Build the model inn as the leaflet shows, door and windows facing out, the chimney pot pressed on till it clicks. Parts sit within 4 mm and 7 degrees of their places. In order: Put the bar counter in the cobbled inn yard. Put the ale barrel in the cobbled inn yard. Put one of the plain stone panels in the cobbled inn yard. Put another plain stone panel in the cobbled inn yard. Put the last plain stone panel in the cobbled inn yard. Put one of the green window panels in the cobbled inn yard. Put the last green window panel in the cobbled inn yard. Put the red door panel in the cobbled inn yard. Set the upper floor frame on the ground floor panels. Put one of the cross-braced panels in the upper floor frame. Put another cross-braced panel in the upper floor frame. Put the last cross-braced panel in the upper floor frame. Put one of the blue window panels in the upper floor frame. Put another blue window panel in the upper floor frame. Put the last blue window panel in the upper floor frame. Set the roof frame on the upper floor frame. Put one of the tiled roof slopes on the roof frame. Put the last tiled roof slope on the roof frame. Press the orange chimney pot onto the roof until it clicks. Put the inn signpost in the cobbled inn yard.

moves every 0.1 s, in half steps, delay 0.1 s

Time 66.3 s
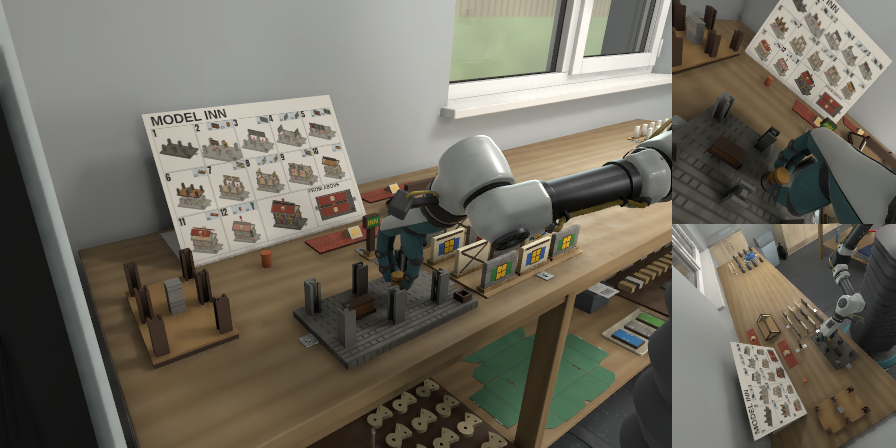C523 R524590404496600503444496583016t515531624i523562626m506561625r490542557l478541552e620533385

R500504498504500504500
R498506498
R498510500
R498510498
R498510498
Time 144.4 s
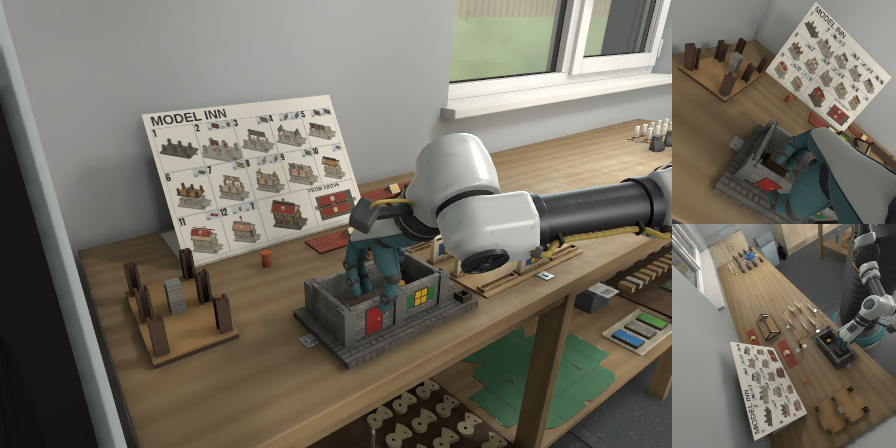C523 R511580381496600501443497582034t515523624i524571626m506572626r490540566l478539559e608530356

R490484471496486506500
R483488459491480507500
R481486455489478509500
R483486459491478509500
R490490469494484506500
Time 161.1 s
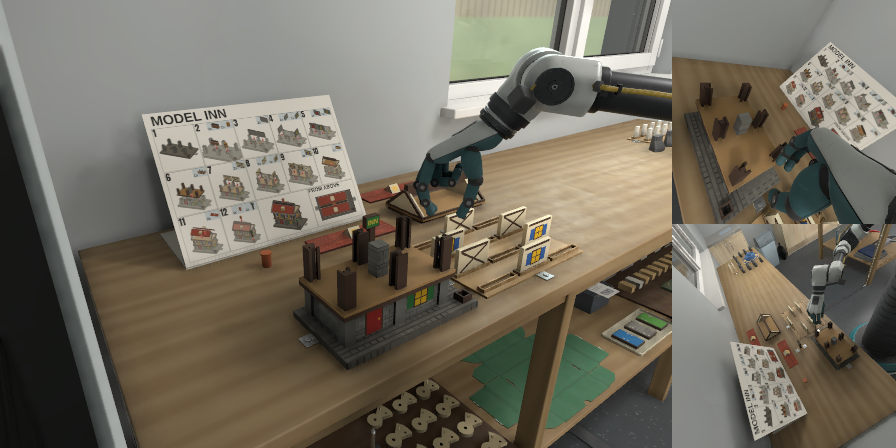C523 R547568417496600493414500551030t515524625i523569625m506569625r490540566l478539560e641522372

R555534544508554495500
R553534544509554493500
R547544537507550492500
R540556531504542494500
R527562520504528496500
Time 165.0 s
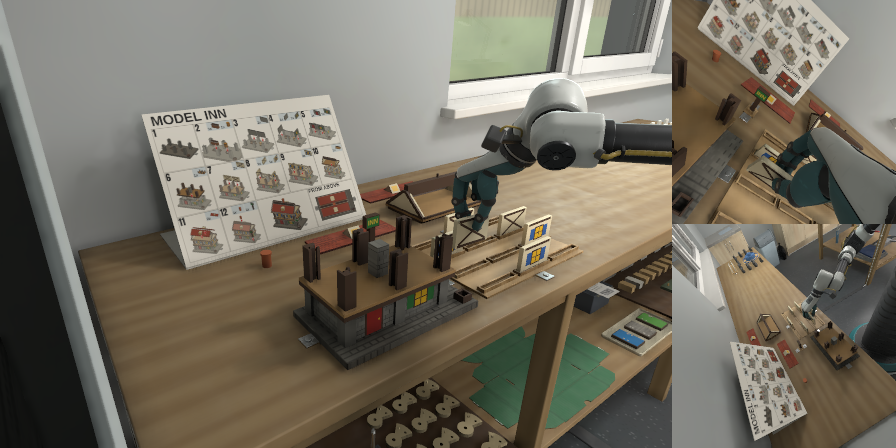C523 R556572427500600500445500583004t515538625i523557625m507557626r490540560l479539555e639528365

R403434455502500494500m499493497r500501497l500501498
R395444453504498494500
R393452452504498494500
R393454452502500494500t500509497m499494497r500501499l500501499
R395454451502500494500
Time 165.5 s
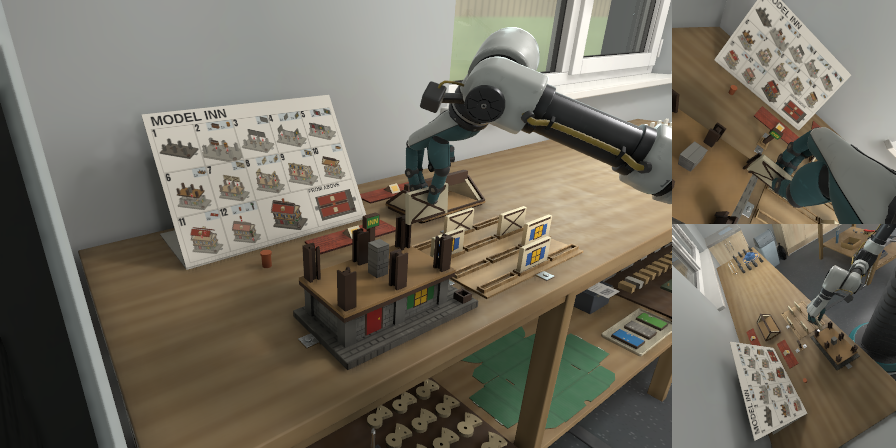C523 R531559416505600503444500583004t516538625i523557626m506556626r490541558l478541552e605539352

R395452451504500494500
R395452451504500494500r499502499
R395458451504500496500
R407488455504500496500
R424518463
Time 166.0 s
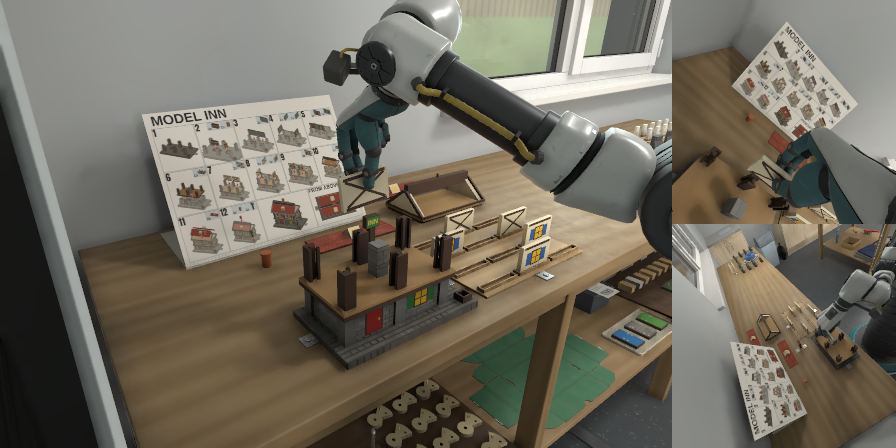C523 R506550404509599506444500583004t515538625i523557626m506556626r490543556l478541552e574533338

R456540477
R481544489
R498532496500500500500
hold
hold
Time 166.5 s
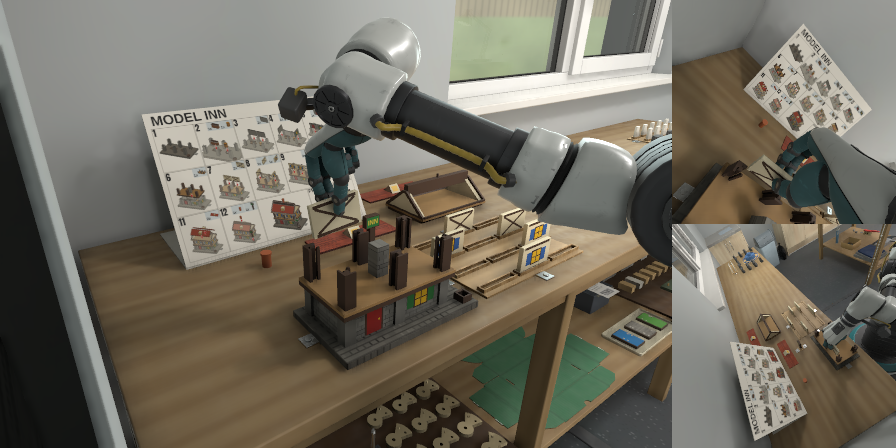C523 R500558401510599506444500583004t515538625i523557626m506556626r490543556l478541552e572533335

hold
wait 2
Rt499509497
hold
hold
R502496496502496500500
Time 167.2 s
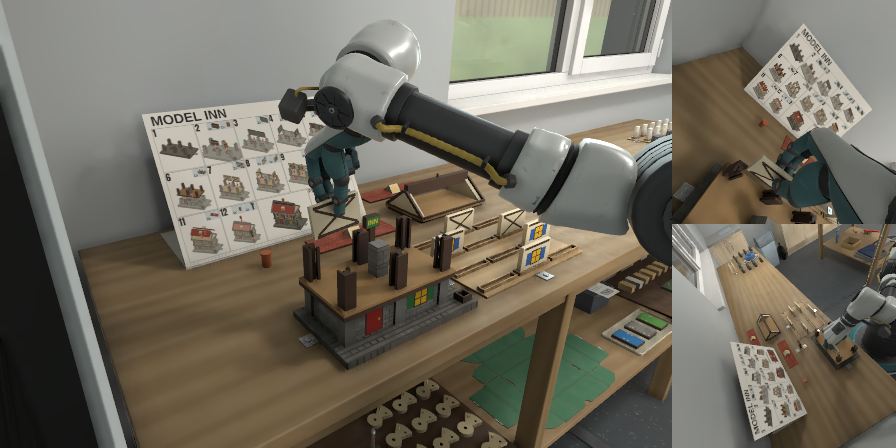C523 R500558401510599506444500583004t515538625i523557625m506556626r490543556l478541552e572533335

R502498496502490500500
R504500494502488502500
R504502496502490502500
R502510496
R500516496500496500500
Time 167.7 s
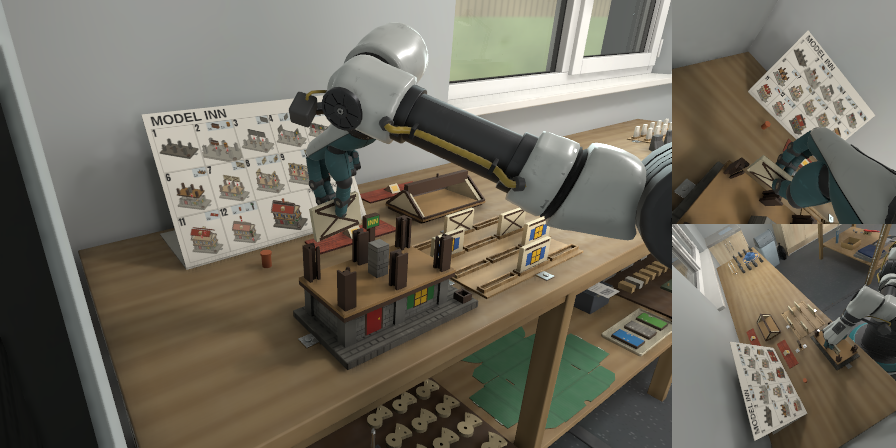C523 R500559401509599508438499579004t515538625i523557625m506556626r490543556l478541552e574534334

R498514496498498502500
R498504496496500506500
R500500498493500512500
R504500500491500513500
R508506501493500514500
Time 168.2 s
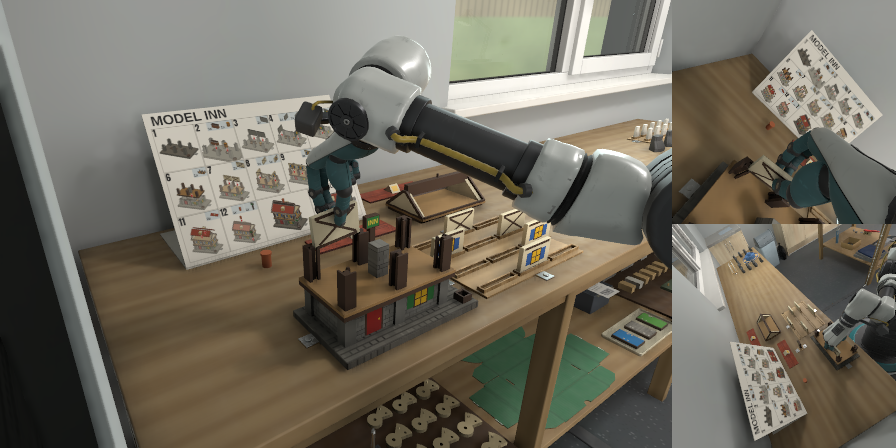C523 R500562401503600504438499578004t515538625i523557625m506556625r490543556l478541552e577535335

R508506501495500510500
R506504498
hold
R500498498
hold
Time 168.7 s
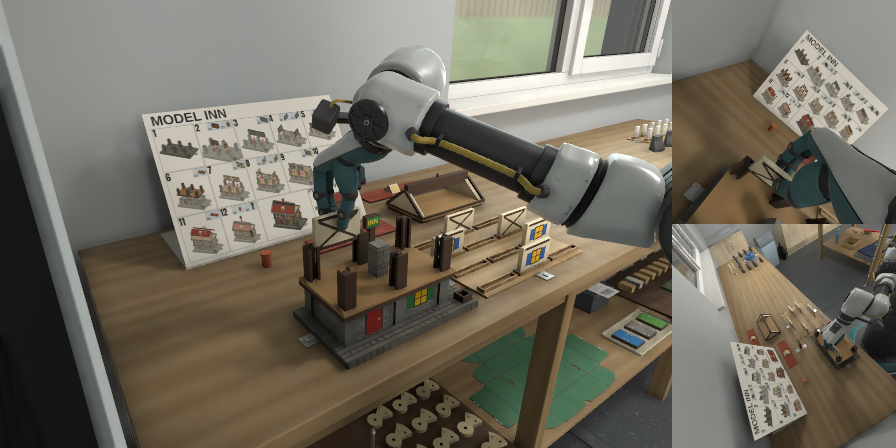C523 R501564401498600502438498578004t515538625i523557625m506556625r490543556l478541552e579536336

hold
R500508498498502500500
R500522498496502498500
R500532498498502498500
R500534498
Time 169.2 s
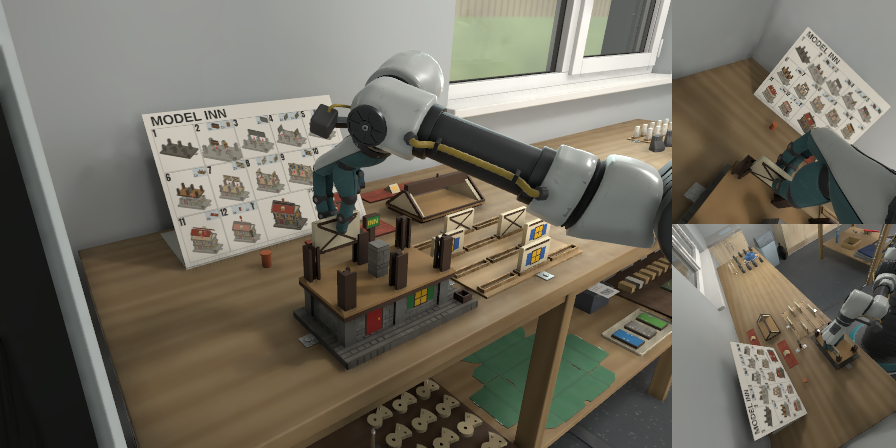C523 R500567401499600500438500579004t515538625i523557625m506556625r490543556l478541552e579536337

R500532498
R502526496
R502518496
R500510498
R500504498
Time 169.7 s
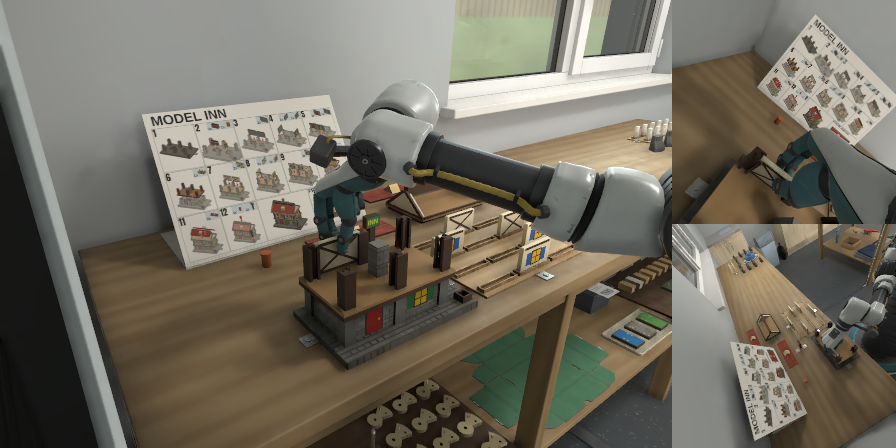C523 R500574401499600500439499579004t515538625i523557625m506556625r490543556l478541552e580537336

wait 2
Rt499505499i500498499m500497499
R500498498t500499500i500500501m500500501
Rt500498500i500502500m500502500
Rt500496500i500504500m500504500
Rt500492499i500508499m500508499r500499502l500500502
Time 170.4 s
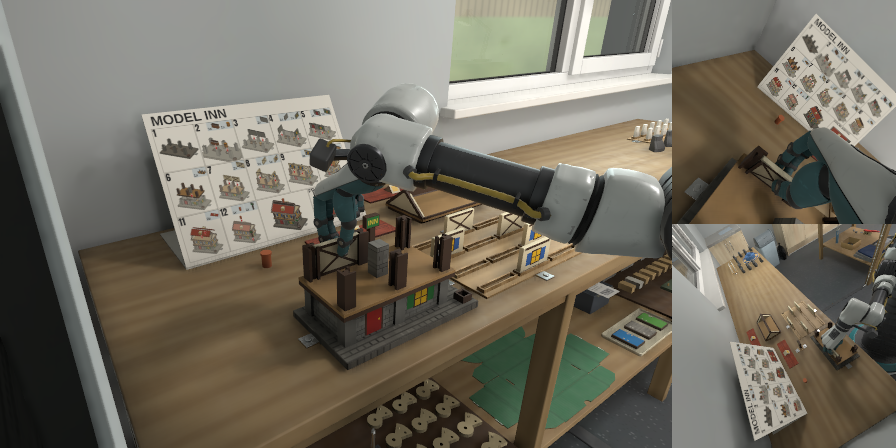C523 R500575402499600500439499579007t515535625i523558626m506557626r490543556l478541552e580537336

Rt500494500i500506500r500498504l501498503
Ri500503500m500504500r500499503l501497504
Rr501497504l500499503
Rt500501500r500498504l500500502
Rl500500502
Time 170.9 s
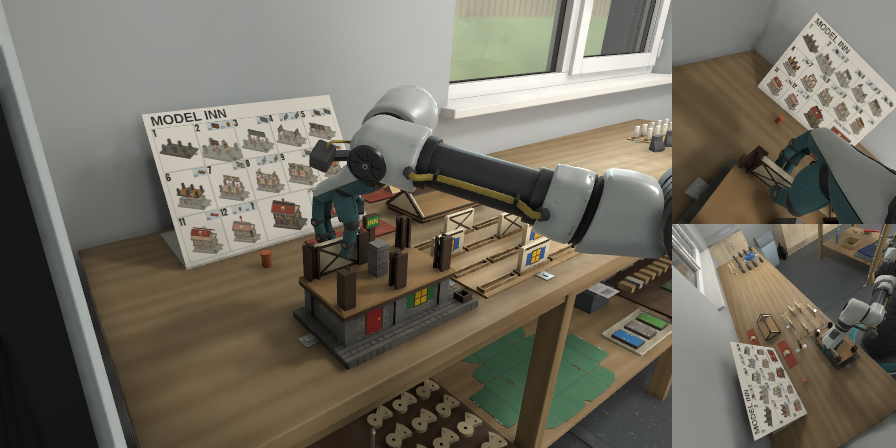C523 R500575402499600500439499579020t515529625i523564625m506564626r490539562l478539556e580537336

Rr500500502
Rr500500502l501500502
R502484498
R502464496r500501501l501500502
R508438505r500501501l500500501
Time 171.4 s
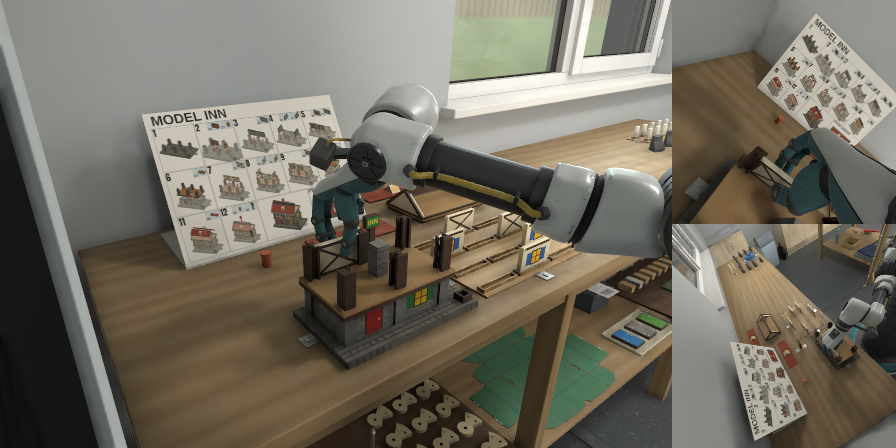C523 R501572402499600500439499579019t515530625i523564625m506564626r490539565l479539559e580537336

R517420515
R538426537500502500500
R560458556
R577490574
R585510580500502500500
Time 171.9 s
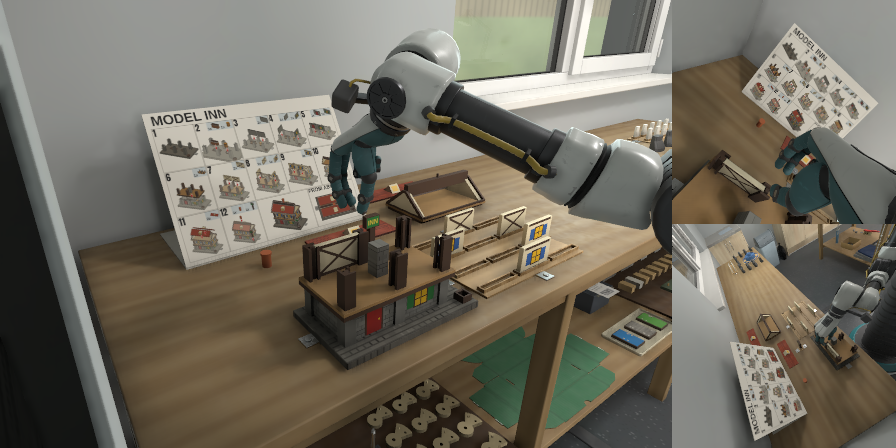C523 R511560412499600500439499580019t515530625i523564625m506564626r490540566l479539559e587537347

R585514580500504500500
R583518578
R581516578
R583518580500502500500
R585518580500504500500
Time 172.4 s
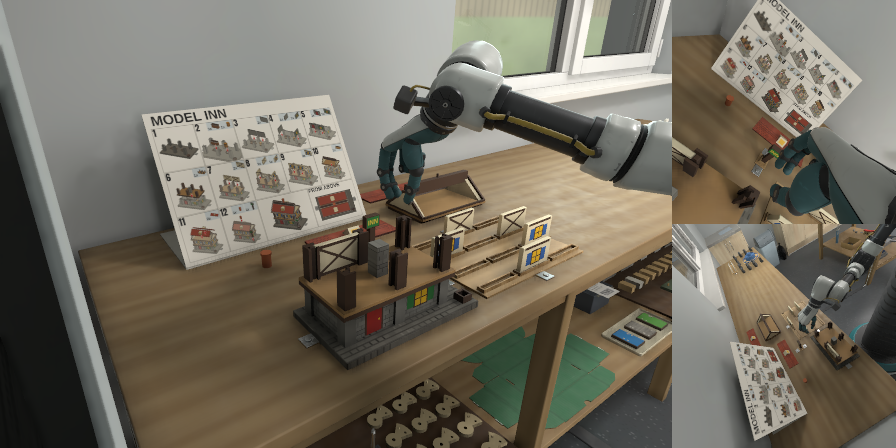C523 R533566435499600500441500581019t515530625i523564625m506564626r490540566l479539559e608533364

R585518580
R583516580
R583516580500502500500
R581520578500504498500
R579524576
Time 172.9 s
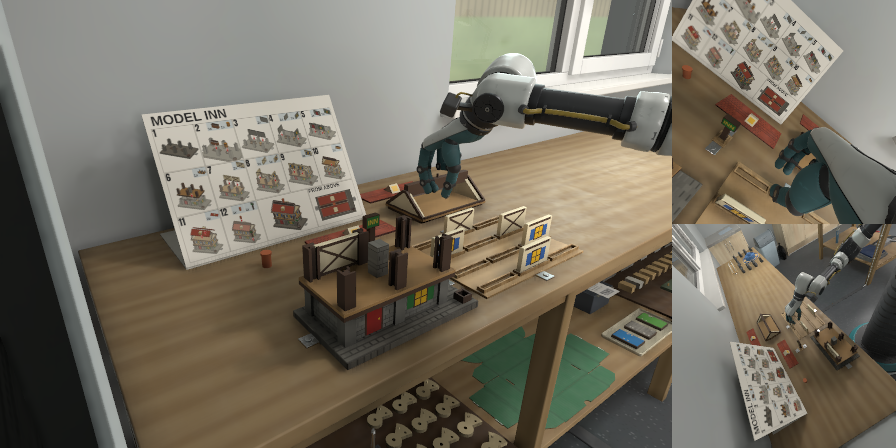C523 R552571453500600499443501582019t515530625i523564625m506564626r490540566l479539559e622524376

R568534565502502500500
R553546552502502500500
R534558532
R517560515
R508558503
